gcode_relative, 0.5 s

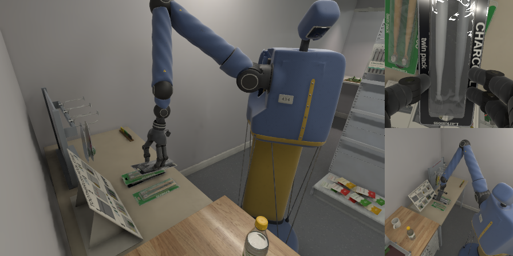R 460 -650 983, 21 -15 -97, 46 89 -4, 51, tips 0 -37 176, 15 36 178, -15 36 178. Base. Camera 1246 -245 1582, -87 -23 -43, -26 96 2

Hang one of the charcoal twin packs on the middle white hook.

G91 G1 X-77.7 Y-76.5 Z33.2 A-6.0 B-8.9 C-1.0 S36.0
